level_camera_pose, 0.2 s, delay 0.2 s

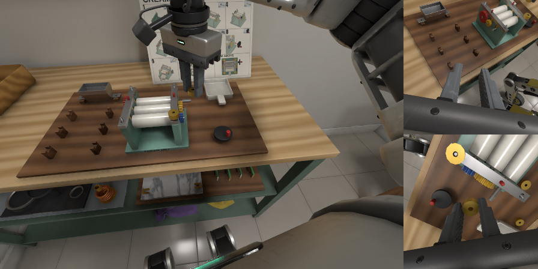R -21 212 321, 0 100 0, -78 0 63, 24. L -414 127 117, 46 64 62, 81 0 -59, 26. Base. Head -19 50. Camera 1166, 0 77 64, 100 0 0
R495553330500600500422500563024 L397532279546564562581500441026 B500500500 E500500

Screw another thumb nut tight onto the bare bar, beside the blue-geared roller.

R473549320500600500400500499000 E501500
